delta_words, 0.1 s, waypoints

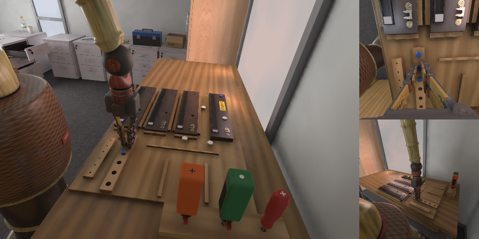R -154 441 512, 0 100 0, 99 0 -11, 14. Base. Camera 487, 3 55 83, 100 -6 0

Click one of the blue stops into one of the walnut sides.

R right 1 up 14 away 1 tipaway 0 close 7 B500500500
